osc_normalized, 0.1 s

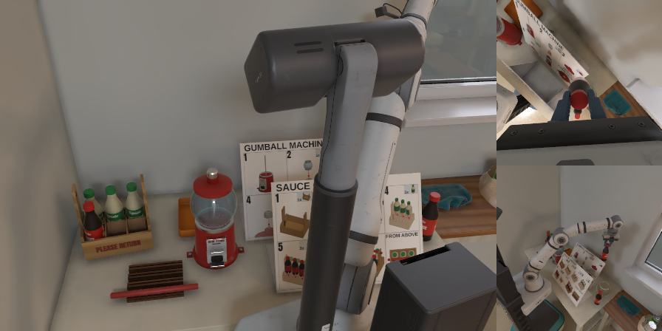R 509 -398 492, 17 13 -98, 61 -79 0, 28. Base. Camera -440 413 943, 78 -32 -54, -37 -93 1

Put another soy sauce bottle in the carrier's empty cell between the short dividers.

[-0.063, 0.141, 0.013, 0.000, 0.000, 0.000, 0.98, 0.000, 0.000, 0.000]
